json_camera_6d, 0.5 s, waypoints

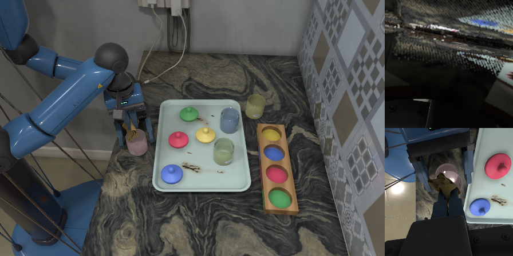R -173 -15 851, 5 63 77, 96 -24 13, 7. L -171 39 914, 26 86 -43, 96 -21 17, 80. Base. Camera 752, -1 -66 -75
{"right": {"position": [-0.173, -0.015, 0.851], "rotation": [-0.266, -0.736, 0.622, 0.963, -0.235, 0.134], "gripper": 0.007}, "left": {"position": [-0.171, 0.039, 0.914], "rotation": [-0.059, 0.464, 0.884, 0.963, -0.207, 0.173], "gripper": 0.080}, "base": [0.000, 0.000, 0.000]}

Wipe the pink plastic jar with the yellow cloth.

{"right": {"position": [-0.173, -0.014, 0.851], "rotation": [-0.267, -0.731, 0.628, 0.962, -0.240, 0.130], "gripper": 0.008}, "left": {"position": [-0.171, 0.039, 0.914], "rotation": [-0.059, 0.464, 0.884, 0.963, -0.208, 0.173], "gripper": 0.040}, "base": [0.000, 0.000, 0.000]}
